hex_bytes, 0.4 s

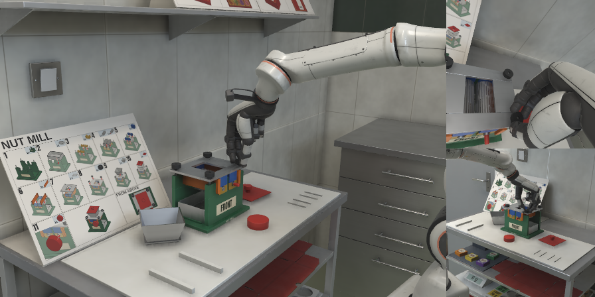R 53 360 1188, -3 100 4, -36 -5 93, 13, tips 19 50 176, 34 84 178, 9 85 178, -14 61 79, -31 60 72. Base. Camera 530, 0 27 96, 100 -2 0

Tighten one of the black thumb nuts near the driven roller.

7FC8008007FC80E87FFFF7D572186F81C87683180887583F800800800800800800800800800
